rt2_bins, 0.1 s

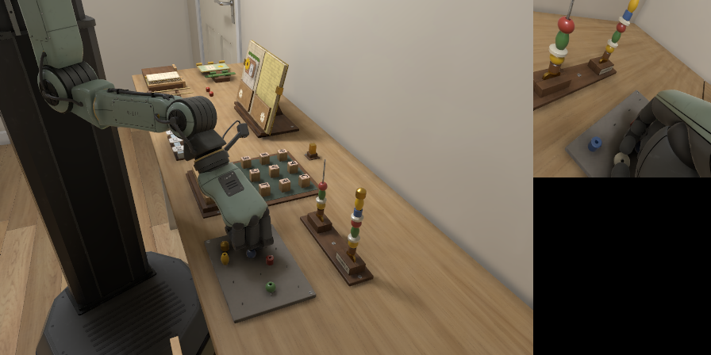R 522 132 9, 0 7 -100, 100 -7 0, 5, tips 22 38 129, 24 70 130, 8 53 82, -14 49 73. Camera 979 -216 528, -64 55 -54, 65 76 0

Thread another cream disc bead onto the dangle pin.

0 128 128 135 128 128 128 252 128 129 128 128 128 128 128 128 128 128 128 128
